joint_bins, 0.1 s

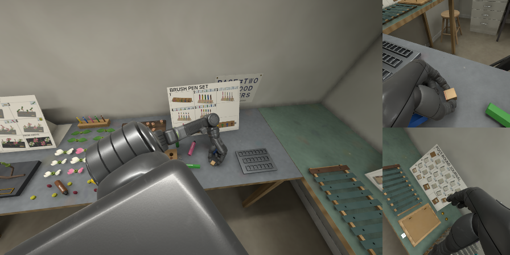R joints -7 119 22 99 109 -63 21, 443 -412 480, 0 0 -100, 100 0 0, 96, tips 15 -12 123, 21 106 124, 4 106 125, -13 107 122, -28 104 102. L joints 12 37 -11 79 84 -96 -56, 317 282 15, -47 -17 -87, -34 94 0, 9, tips 16 -29 124, 15 -64 125, 7 -43 74, -10 -40 66, -21 -39 59. Torso joints 381. Base. Head 57 48. Camera 34 65 671, 36 55 -75, 83 -55 0

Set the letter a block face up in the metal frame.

128 128 128 128 128 128 128 255 128 128 128 128 128 128 128 128 128 128 128 128 128 128 128 128 128 128 128 128 128 128 11 128 127 128 128 129 128 128 128 128 128 128 128 128 128 128 128 128 128 128 128 128
